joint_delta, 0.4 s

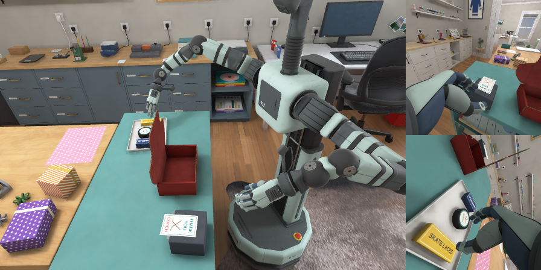R joints 122 31 -28 69 -59 -24 -75, 569 -411 101, 34 -11 -94, 40 92 4, 55, tips 13 6 105, 20 73 106, 5 73 105, -8 34 56. L joints 126 110 77 129 54 -2 -22, 425 345 219, 33 -70 -63, -90 -44 1, 32, tips 12 -17 105, 18 -61 105, 3 -62 105, -10 -62 102. Torso joints 721. Base. Camera 679 749 788, -26 -75 -60, -94 35 -4

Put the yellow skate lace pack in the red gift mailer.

R431551499449444556341501t500500500i500500500m500500501r500500500 L490446466478468507479500t500500500i500500501m500500500r500500500 B500500500
